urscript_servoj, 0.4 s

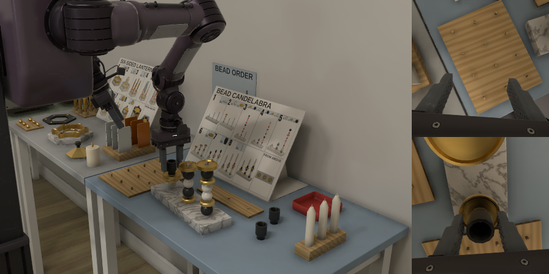R joints 91 0 -130 84 -50 5 -87, 427 8 105, -1 0 -100, -99 13 1, 42. L joints 80 84 -111 130 -37 -23 90, 393 247 197, 38 -23 -90, -51 -86 0, 70. Torso joints 920. Base. Camera -393 -1138 709, 60 72 -34, 77 -64 0
servoj([1.5814, -0.0054, -2.2705, 1.4686, -0.8783, 0.0849, -1.5100]) # right
rq_move(157) # right
servoj([1.3944, 1.4689, -1.9389, 2.2661, -0.6513, -0.3981, 1.5765]) # left
rq_move(92) # left
set_torso([0.920])
set_base([0.000, 0.000, 0.0000])

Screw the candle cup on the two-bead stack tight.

servoj([1.5972, -0.0161, -2.2883, 1.4759, -0.8620, 0.0947, -2.2412]) # right
rq_move(199) # right
servoj([1.3965, 1.4702, -1.9375, 2.2678, -0.6547, -0.3972, 1.5785]) # left
set_torso([0.919])
set_base([0.000, 0.000, 0.0003])
